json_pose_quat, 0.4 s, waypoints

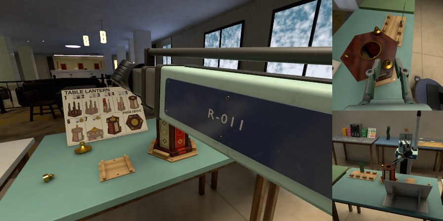R 623 -61 208, 20 -76 -62, -97 -26 0, 36. Camera 102 209 365, 87 -42 -26, -43 -90 -2
{"arm": {"position": [0.623, -0.061, 0.208], "rotation": [0.267, 0.713, -0.548, 0.346], "gripper": 0.036}}

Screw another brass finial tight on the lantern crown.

{"arm": {"position": [0.624, -0.064, 0.207], "rotation": [0.123, 0.777, -0.596, 0.158]}}
